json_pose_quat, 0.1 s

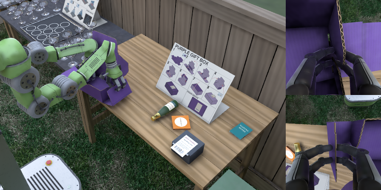R 560 -182 897, 0 -23 -97, -7 97 -23, 0, tips 18 -8 130, 18 7 131, -18 7 131, -18 -8 131. L 542 111 794, -19 7 -98, 5 100 6, 0, tips 19 9 147, 18 -4 143, -18 -6 139, -18 7 140. Base. Camera -180 -1188 2033, 49 53 -69, 73 -68 0
{"right": {"position": [0.560, -0.182, 0.897], "rotation": [0.004, 0.033, -0.993, 0.117], "gripper": 0.000, "thumb": [0.018, -0.008, 0.130], "index": [0.018, 0.007, 0.131], "middle": [-0.018, 0.007, 0.131], "ring": [-0.018, -0.008, 0.131]}, "left": {"position": [0.542, 0.111, 0.794], "rotation": [0.099, -0.023, -0.994, -0.035], "gripper": 0.000, "thumb": [0.019, 0.009, 0.147], "index": [0.018, -0.004, 0.143], "middle": [-0.018, -0.006, 0.139], "ring": [-0.018, 0.007, 0.140]}, "base": [0.000, 0.000, 0.000]}

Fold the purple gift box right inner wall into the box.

{"right": {"position": [0.562, -0.189, 0.882], "rotation": [0.007, 0.038, -0.995, 0.095], "thumb": [0.019, -0.004, 0.128], "index": [0.018, -0.003, 0.124], "middle": [-0.018, -0.003, 0.125], "ring": [-0.018, 0.003, 0.125]}, "left": {"position": [0.537, 0.113, 0.780], "rotation": [0.110, -0.022, -0.993, -0.037], "thumb": [0.018, -0.005, 0.140], "index": [0.018, 0.008, 0.137], "middle": [-0.018, 0.004, 0.137], "ring": [-0.018, -0.004, 0.137]}}
